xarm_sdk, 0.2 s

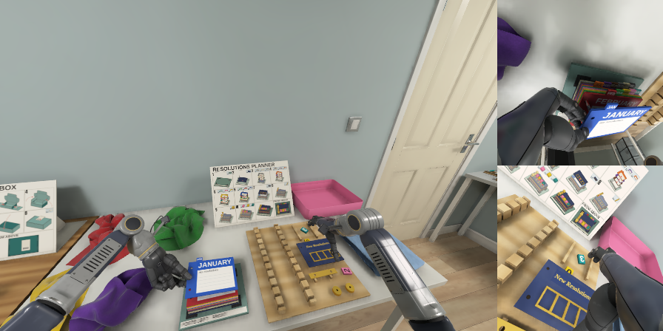R 522 -397 76, 0 0 -100, 100 0 0, 96, tips 15 -36 106, 21 130 107, 4 130 108, -12 131 105, -30 123 86. L 475 94 94, -56 -82 -10, -2 -11 99, 0, tips 15 -39 124, 24 -53 125, 7 -54 125, -10 -42 56, -22 -42 51. Base. Head -12 24. Camera 124 -20 615, 89 -19 -41, -21 -98 0
right.set_servo_cartesian([522.4, -396.6, 75.5, -179.9, -0.2, 90.0])
right.set_gripper_position(850)
right.move_thumb(15.1, -36.3, 106.4)
right.move_index(20.9, 129.7, 106.8)
right.move_middle(3.7, 130.0, 108.3)
right.move_ring(-12.2, 130.8, 104.9)
right.move_little(-29.9, 122.8, 86.1)
left.set_servo_cartesian([475.2, 94.1, 94.5, 95.6, 2.6, -34.2])
left.set_gripper_position(0)
left.move_thumb(15.3, -39.4, 123.8)
left.move_index(24.3, -53.2, 125.2)
left.move_middle(7.0, -53.7, 125.0)
left.move_ring(-10.5, -42.4, 55.8)
left.move_little(-22.1, -42.3, 51.0)
base.move(0.0, 0.0, 0.0)
head.move(-12.0, 24.0)

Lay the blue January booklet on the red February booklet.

right.set_servo_cartesian([522.4, -396.7, 75.4, -179.9, -0.2, 90.0])
right.move_thumb(14.9, -36.7, 106.3)
right.move_index(20.9, 129.7, 106.7)
right.move_middle(3.7, 130.2, 108.2)
right.move_ring(-12.1, 130.9, 104.8)
right.move_little(-30.5, 125.0, 82.8)
left.set_servo_cartesian([474.8, 94.6, 91.6, 96.6, 4.1, -34.2])
left.move_thumb(17.0, -55.8, 117.4)
left.move_index(21.9, -44.6, 121.6)
left.move_middle(5.9, -47.4, 121.8)
left.move_ring(-10.7, -42.6, 55.5)
left.move_little(-21.4, -41.5, 51.6)
